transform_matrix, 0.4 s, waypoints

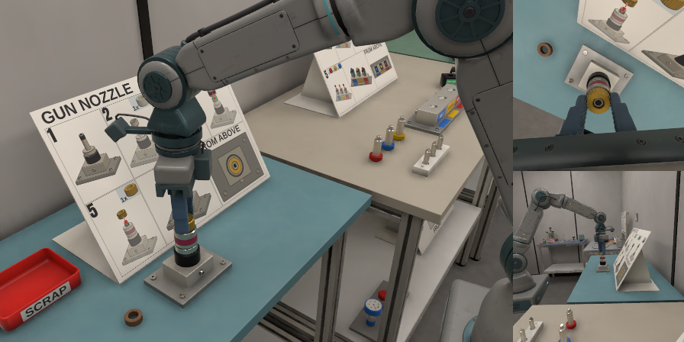R 567 104 119, 1 1 -100, 41 -91 0, 31. Camera 206 574 547, 39 -77 -51, -89 -45 0
matrix: 0.911 0.412 0.007 0.567 0.412 -0.911 0.005 0.104 0.009 -0.002 -1.000 0.119; gripper: 0.031

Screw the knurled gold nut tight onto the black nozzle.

matrix: 0.887 0.463 0.007 0.567 0.462 -0.887 0.006 0.104 0.009 -0.002 -1.000 0.121; gripper: 0.046
